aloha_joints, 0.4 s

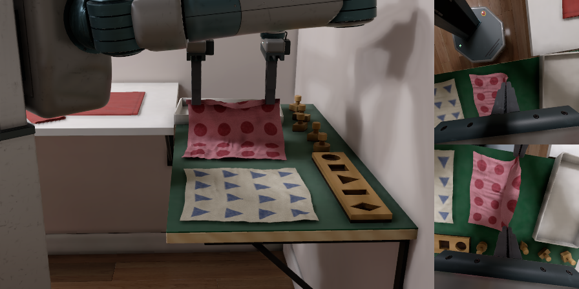R joints 98 42 -98 114 -87 83 -67, 559 -190 119, 3 3 -100, 66 75 4, 2. L joints 96 7 -92 119 -87 88 -109, 412 -60 117, 2 3 -100, 66 75 3, 2. Torso joints 623. Base. Camera -463 -1085 466, 64 69 -33, 73 -68 1
[1.669, 0.118, -1.611, 2.076, -1.510, 1.532, -1.908, 0.02, 1.719, 0.735, -1.710, 1.988, -1.513, 1.455, -1.176, 0.01, 0.623, 0.000, 0.000, 0.000]

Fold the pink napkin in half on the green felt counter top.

[1.659, 0.057, -1.619, 2.074, -1.523, 1.526, -1.849, 0.03, 1.710, 0.798, -1.717, 2.051, -1.531, 1.449, -1.173, 0.03, 0.623, 0.000, 0.000, 0.000]
